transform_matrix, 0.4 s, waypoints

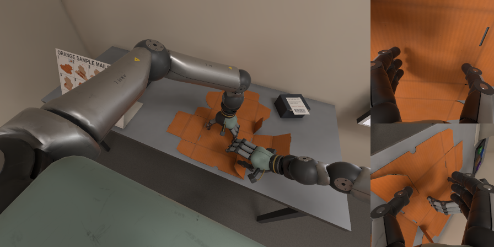R 451 -50 95, 23 71 -66, 20 63 75, 70, tips 0 -45 145, 23 42 147, 0 42 147, -23 43 147. L 571 37 37, 1 -1 -100, -1 100 -1, 111, tips 0 65 146, 23 -63 147, 0 -63 147, -23 -63 147. Base. Head 24 54. Camera 123 28 690, 53 24 -82, 41 -91 0
right matrix: -0.953 0.197 0.230 0.451 0.302 0.630 0.715 -0.050 -0.004 0.751 -0.660 0.095; gripper: 0.070; thumb: 0.000 -0.045 0.145; index: 0.023 0.042 0.147; middle: 0.000 0.042 0.147; ring: -0.023 0.043 0.147
left matrix: -1.000 -0.007 0.009 0.571 -0.007 1.000 -0.005 0.037 -0.009 -0.005 -1.000 0.037; gripper: 0.111; thumb: 0.000 0.065 0.146; index: 0.023 -0.063 0.147; middle: 0.000 -0.063 0.147; ring: -0.023 -0.063 0.147
base: 0.000 0.000 0.000
head: 0.420 0.949

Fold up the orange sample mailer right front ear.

right matrix: -0.966 0.184 0.180 0.461 0.257 0.711 0.655 -0.048 -0.007 0.679 -0.734 0.130; gripper: 0.104; thumb: 0.000 -0.063 0.146; index: 0.023 0.061 0.147; middle: 0.000 0.061 0.147; ring: -0.023 0.061 0.147
left matrix: -0.999 -0.038 0.018 0.587 -0.040 0.995 -0.097 0.057 -0.014 -0.097 -0.995 0.066; gripper: 0.085; thumb: 0.000 0.055 0.145; index: 0.023 -0.046 0.147; middle: 0.000 -0.046 0.147; ring: -0.023 -0.046 0.147
base: 0.000 0.000 0.001
head: 0.418 0.950
